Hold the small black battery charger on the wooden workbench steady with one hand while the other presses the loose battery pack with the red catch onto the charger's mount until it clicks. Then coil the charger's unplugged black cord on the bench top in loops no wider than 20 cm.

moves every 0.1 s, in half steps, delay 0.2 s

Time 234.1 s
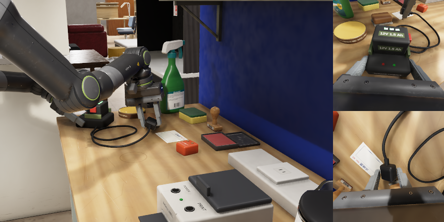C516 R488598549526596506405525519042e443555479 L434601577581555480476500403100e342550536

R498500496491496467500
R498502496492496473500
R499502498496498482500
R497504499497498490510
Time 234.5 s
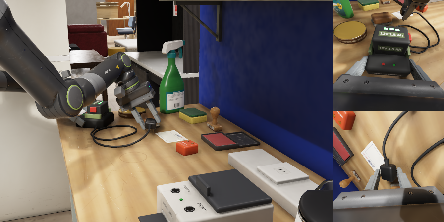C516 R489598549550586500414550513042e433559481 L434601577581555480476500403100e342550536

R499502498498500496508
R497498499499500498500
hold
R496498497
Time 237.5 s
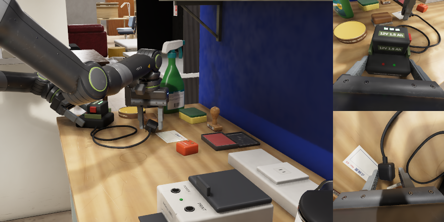C516 R488600548502600507402500519050e450549480 L434601577581555480476500403100e341550536

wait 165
R496498497502500504500
R496498497503500507497
R496496497506498513500
R495494498511498519500
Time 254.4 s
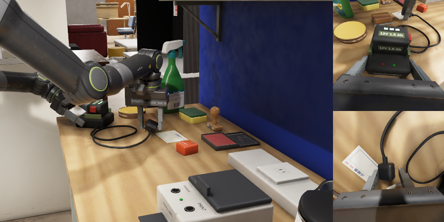C516 R488600548499600508402497518050e451548480 L434601577581555480476500403100e341550536

R496494495513498523497
R495496494513496527495
R496492495514496529500
R494492496513496527486
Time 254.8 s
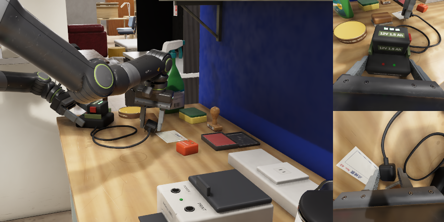C516 R487600548481597517403479515042e456546477 L434601577581555480476500403100e341550536

R494494496511496523500
R496492497511498519490
R496494497508498512490
R498496496503498507490
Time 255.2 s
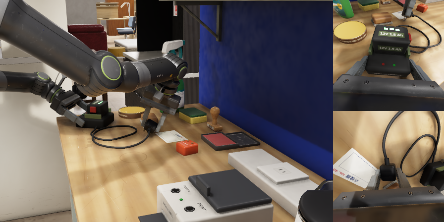C516 R487599547462589525409459509039e460542477 L434601577581555480476500403100e341550536

R498496496
hold
hold
hold
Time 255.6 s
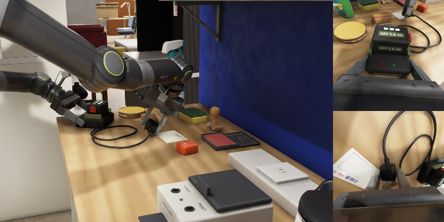C516 R487599547460588526410457508039e461540478 L434601577581555480476500403100e341550536

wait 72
R492494497501498493500
R490492498501494484500
R485490501504490471500
R479488503508486461500
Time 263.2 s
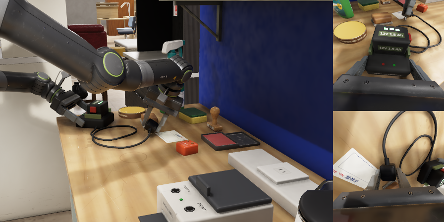C516 R487599547464590525408461507039e460543475 L434601577581555480476500403100e341550536

R475488503513482447500
R471488505517480439500
R469490508525480437500
R469488508530480437500
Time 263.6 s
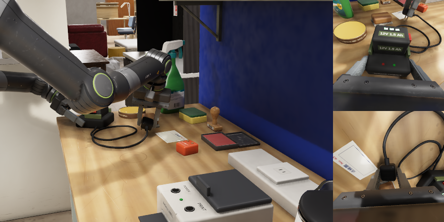C516 R483597548493595529400495494039e450557467 L434601577581555480476500403100e341550536

R469488506531474445500
R468490507531464454500
R466492507524446466500
R463494506516430477500
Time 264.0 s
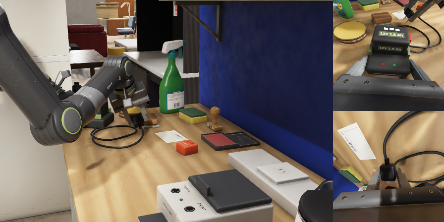C516 R476595550526582551411541480039e433571455 L434601577581555480476500403100e342550536

R464496504507414486500
R462498500499402489500
R464496499497396490500
R468496498496394491500
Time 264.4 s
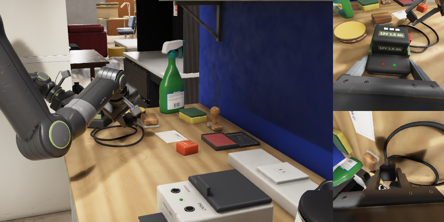C516 R468594551503573568443557441039e439569448 L434601577581555480476500403100e342550536

R472496493495394489500
R476496492496394487500
R482496491498392486500
R487496491498392486500
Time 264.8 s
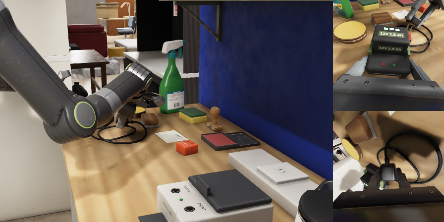C516 R462595551460577550509557418039e450559461 L434601577581555480476500403100e341550536

R489496490500392482500
R491496491502392481500
R496496491505394482500
R501494493507394483500
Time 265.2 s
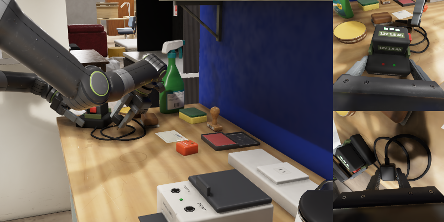C516 R460595549446583509572552454039e451545484 L434601577581555480476500403100e341550536

R505494493510392484500
R508494494513392485500
R509496496514394487500
R508496498515394490500
